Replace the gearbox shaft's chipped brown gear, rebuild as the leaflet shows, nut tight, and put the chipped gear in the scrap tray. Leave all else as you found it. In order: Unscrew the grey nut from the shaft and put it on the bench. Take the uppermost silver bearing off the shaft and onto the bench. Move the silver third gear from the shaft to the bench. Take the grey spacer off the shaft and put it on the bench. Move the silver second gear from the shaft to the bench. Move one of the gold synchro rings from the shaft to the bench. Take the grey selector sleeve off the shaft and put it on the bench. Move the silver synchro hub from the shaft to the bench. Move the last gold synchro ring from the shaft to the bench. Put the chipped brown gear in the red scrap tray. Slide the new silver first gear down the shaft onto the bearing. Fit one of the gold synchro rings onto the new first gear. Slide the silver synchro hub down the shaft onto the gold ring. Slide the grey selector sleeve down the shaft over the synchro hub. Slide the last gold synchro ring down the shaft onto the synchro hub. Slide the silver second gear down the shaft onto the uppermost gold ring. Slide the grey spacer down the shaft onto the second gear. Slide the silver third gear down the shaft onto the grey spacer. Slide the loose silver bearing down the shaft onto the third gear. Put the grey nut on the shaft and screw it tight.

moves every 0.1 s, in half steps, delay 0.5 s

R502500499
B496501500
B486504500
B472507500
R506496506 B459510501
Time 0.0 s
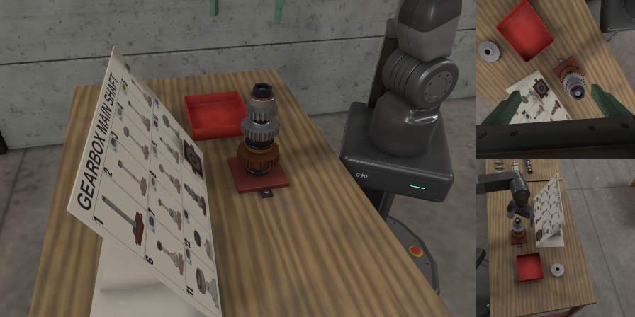C538 R503558429500600500596500471110e593487447

B450512501
B444514500
B443514500
B445514501
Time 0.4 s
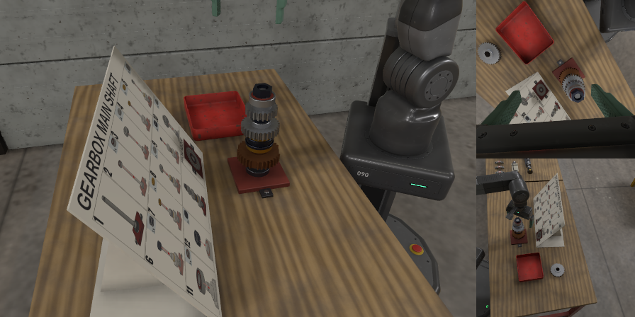C538 R506559433500600500596500471110e596487452

B452512501
B461510500
B473507500
B487503500
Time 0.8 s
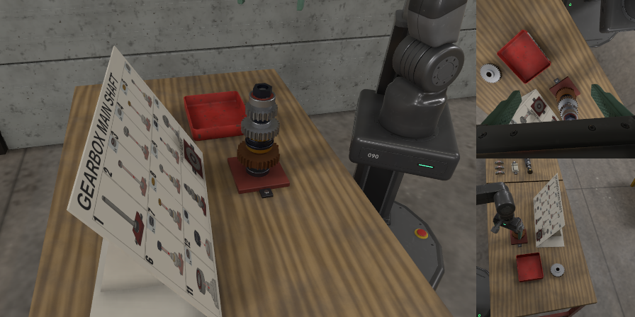C538 R519558455500600500596500471110e608487473

hold
hold
hold
hold
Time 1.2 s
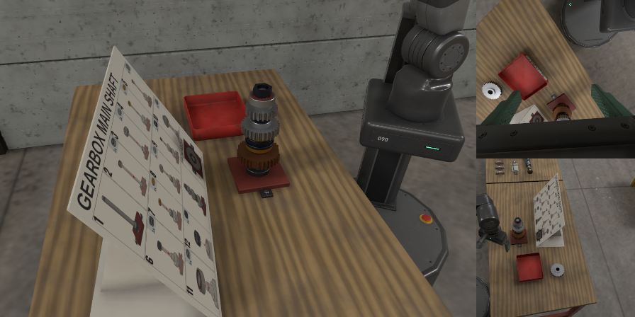C538 R528558471500600500596500471110e618487489

hold
hold
R499500487500510500500
R496502472500520500470
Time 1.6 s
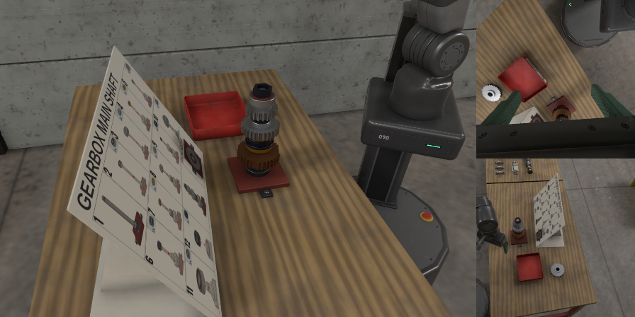C538 R528558471500600500596500471110e618487489

R494504459500528500500
R492506453500534500500
R493506450500538500500
R493506450500538500500
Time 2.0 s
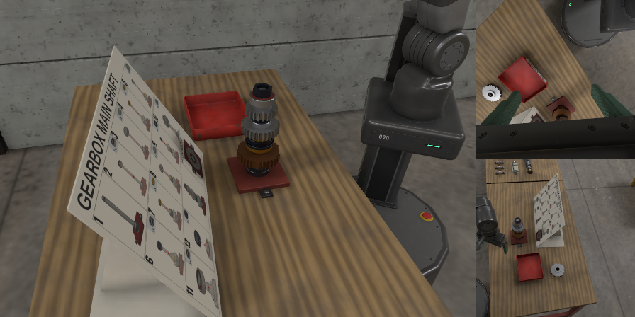C538 R528558470500600500595500468110e618487489

R492504453498536501500
R492504453498536501500
R494504452500536500500
R493506450500536500500
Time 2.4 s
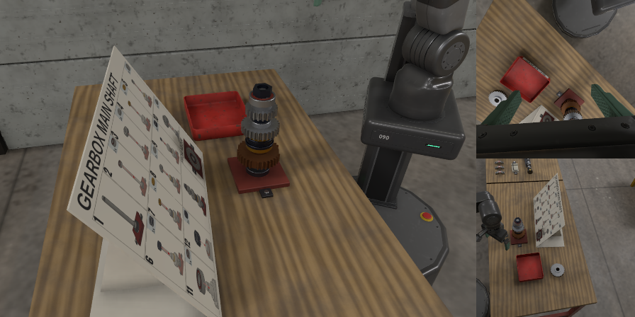C538 R526560460500600500584500445093e614488486

R491506451498536501500
R491506451498536501500
R494504452500536500500
R494504452500536500500
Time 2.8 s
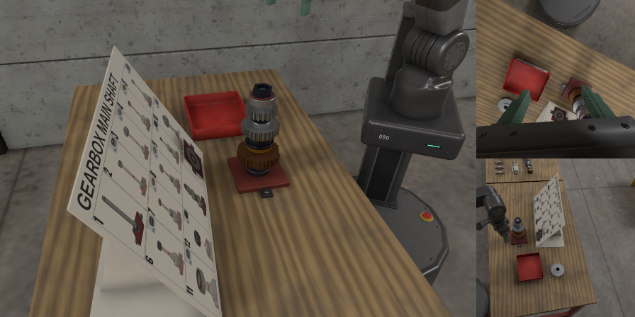C538 R524561450500600500565500424080e609489482

R494506452500536500500
R492506453498536501500
R491504451498536501500
R491504451500536500500
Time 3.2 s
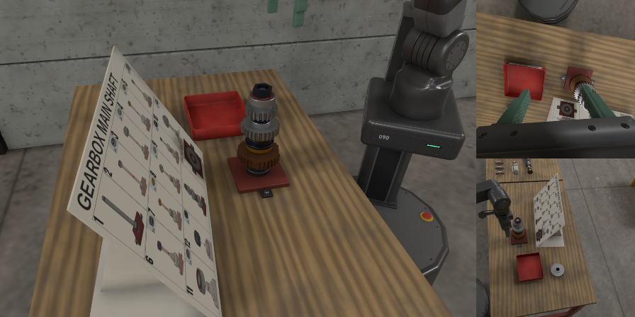C538 R521562439500600500542500409080e605491477

R494506452500536500500
R494506452498538501500
R492504453498536501500
R493504455500534500500
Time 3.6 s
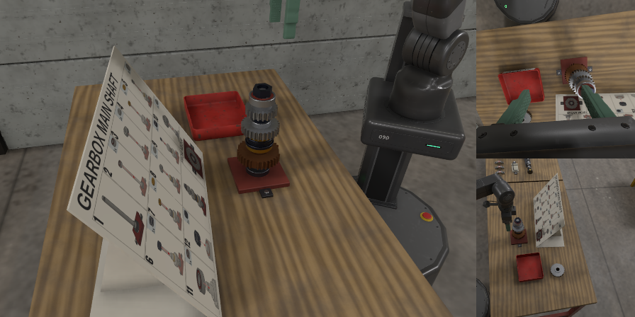C538 R519564428500600500515500401080e600493471

R495504465500528500500
R498502478498518501500
R501498490498508501500
hold
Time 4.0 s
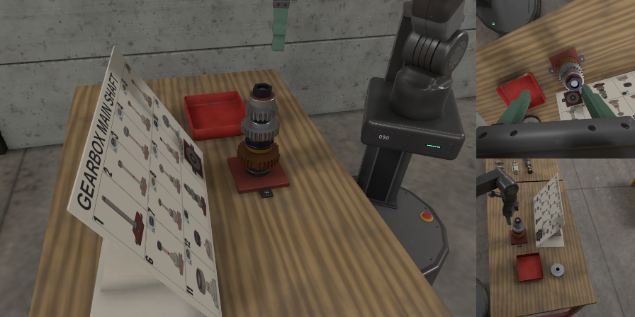C538 R517565417500600500487500401080e595496465

R503498501
R501500502500500500500
R501500502500502500500
R500504500500510500500
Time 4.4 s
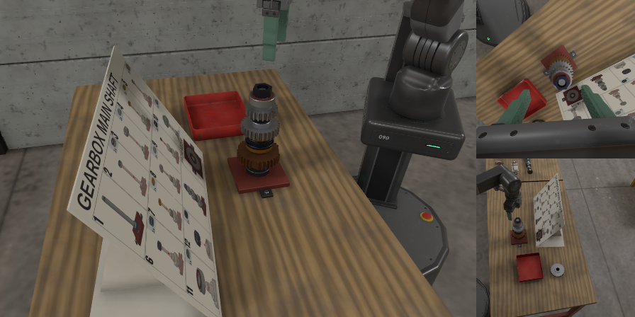C538 R516566411500600500472500404080e593497461

R497510499500520500472
R494518499500530500500
R493522497500534500500
R492524495500536500500
R492524495498538501500
